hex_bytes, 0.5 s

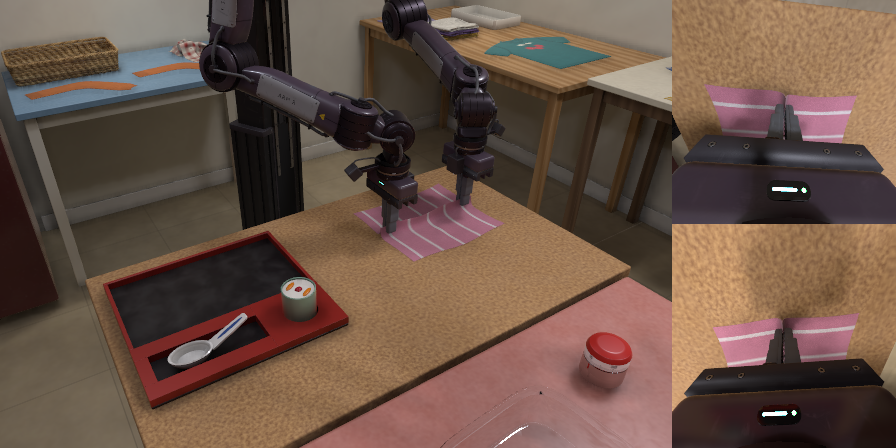R 103 621 969, -1 100 0, -52 0 86, 2. L 275 621 1076, 0 100 0, 52 0 -86, 2. Base. Camera 642, -1 54 84, 100 1 0

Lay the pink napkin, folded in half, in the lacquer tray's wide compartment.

8077DD7548557E97ACFFF7FB7F074A7C780D7C6FD9800800800
